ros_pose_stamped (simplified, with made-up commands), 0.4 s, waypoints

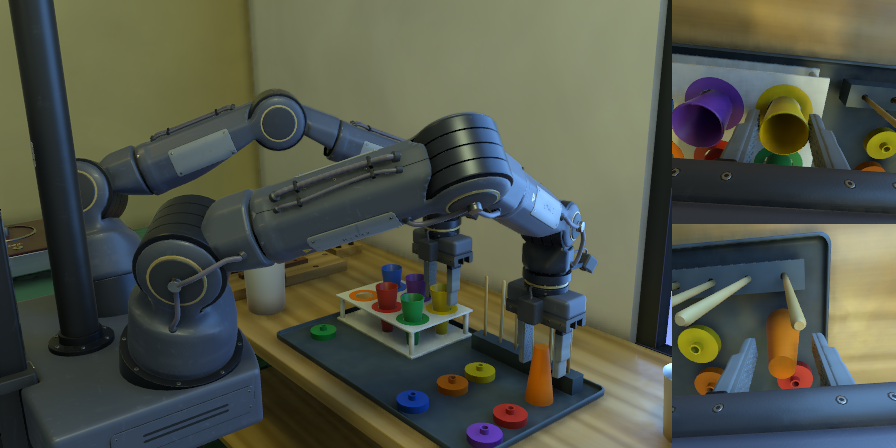R 559 -346 870, 0 0 -100, 0 -100 0, 53. L 603 -80 887, 0 0 -100, 0 -100 0, 45. Base. Camera -244 -947 1380, 55 78 -28, 81 -58 -4
right_pose: {position: {x: 0.5586, y: -0.3461, z: 0.8700}, orientation: {x: -1.000, y: -0.001, z: 0.000, w: 0.001}}
right_gripper: {position: 0.0526}
left_pose: {position: {x: 0.6033, y: -0.0803, z: 0.8871}, orientation: {x: 1.000, y: 0.002, z: -0.001, w: 0.001}}
left_gripper: {position: 0.0454}
base: {forward: 0.0000, left: 0.0000, turn_left: 0.000}

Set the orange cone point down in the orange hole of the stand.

right_pose: {position: {x: 0.5585, y: -0.3459, z: 0.8701}, orientation: {x: -1.000, y: -0.001, z: 0.000, w: 0.000}}
right_gripper: {position: 0.0256}
left_pose: {position: {x: 0.6034, y: -0.0804, z: 0.8862}, orientation: {x: 1.000, y: 0.002, z: -0.001, w: 0.001}}
left_gripper: {position: 0.0624}
